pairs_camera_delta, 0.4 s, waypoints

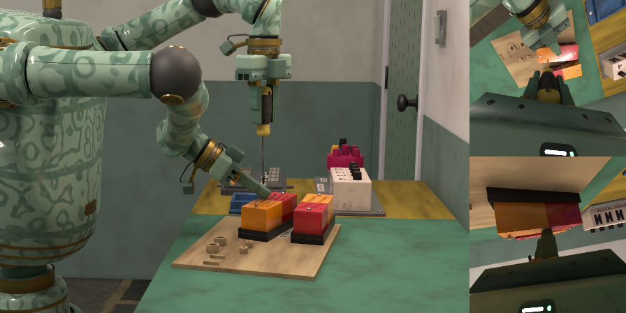R 59 74 1458, 83 55 10, -1 -18 98, 0. L 57 -78 1391, 0 98 18, 72 -13 68, 30. Base. Camera 414, 0 -98 -17

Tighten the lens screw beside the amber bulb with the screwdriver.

R: position x=+0 y=+9 z=+0 rotation rx=-0.2 ry=-0.1 rz=+1.5 | L: position x=-9 y=+8 z=-20 rotation rx=-0.7 ry=-47.5 rz=-8.4 grip=-10 | base forward=+0 left=+0 turn_left=+0.0
